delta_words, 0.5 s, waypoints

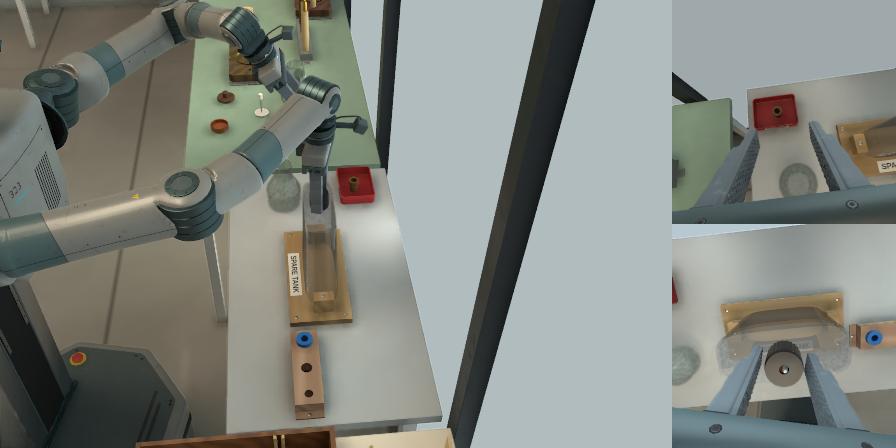R -27 1018 1143, 0 100 0, -15 0 -99, 51. L -63 974 1422, 54 84 5, 11 0 -99, 61. Camera 1272, 1 69 72, 100 -1 0

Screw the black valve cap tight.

R right 1 ccw 13 close 23
